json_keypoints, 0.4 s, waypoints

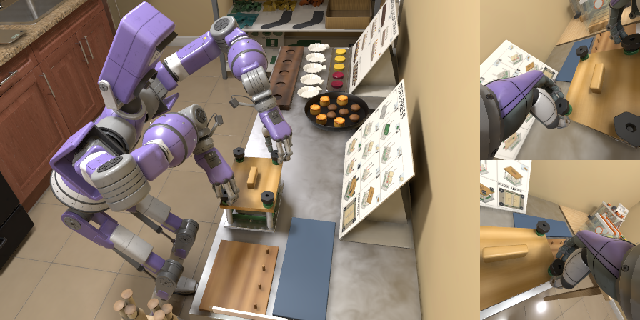R 427 -162 133, 0 0 -100, 73 -69 0, 43, tips 15 18 124, 24 76 125, 6 76 125, -10 40 66. L 537 18 133, 0 0 -100, -72 70 0, 43, tips 15 -18 124, 24 -76 125, 6 -76 125, -10 -40 66. Base. Camera 728 -914 936, -24 72 -65, 97 23 -10
{"right": {"points": [426.3, -162.0, 253.3, 403.8, -140.4, 133.2, 449.4, -183.6, 133.3], "thumb": [14.8, 17.8, 124.2], "index": [23.8, 75.5, 125.5], "middle": [6.3, 75.7, 125.2], "ring": [-9.8, 40.3, 66.0]}, "left": {"points": [537.0, 17.7, 252.6, 514.0, 40.0, 132.8, 559.2, -3.7, 132.5], "thumb": [14.8, -17.9, 124.1], "index": [23.6, -75.6, 125.5], "middle": [6.4, -76.0, 125.3], "ring": [-9.9, -40.2, 65.7]}, "base": [0.0, 0.0, 0.000]}

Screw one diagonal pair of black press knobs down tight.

{"right": {"points": [426.6, -161.9, 253.4, 395.3, -163.3, 133.3, 458.6, -160.7, 133.5], "thumb": [15.0, 17.6, 124.2], "index": [23.8, 75.6, 125.4], "middle": [6.3, 75.5, 125.1], "ring": [-9.8, 40.4, 65.2]}, "left": {"points": [537.2, 18.0, 253.3, 505.7, 16.3, 133.4, 568.5, 18.8, 133.3], "thumb": [14.8, -17.6, 124.2], "middle": [6.4, -76.0, 125.2], "ring": [-9.9, -40.1, 65.3]}, "base": [0.0, 0.1, 0.000]}
